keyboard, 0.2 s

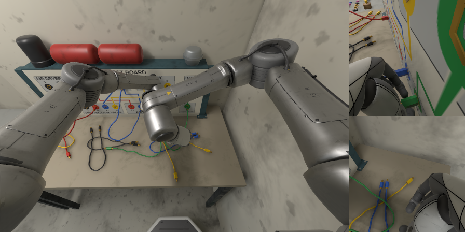R -5 481 327, -35 83 43, 92 39 1, 12, tips 16 31 122, 18 71 124, 7 47 80, -11 43 71. L -152 613 628, 16 88 44, 98 -20 5, 10, tips 17 -32 122, 18 -70 124, 7 -47 80, -11 -43 71. Base. Head -1 47. Camera 705, 0 74 68, 100 0 0

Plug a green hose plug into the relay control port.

R> x1 L> a2 r13 s10
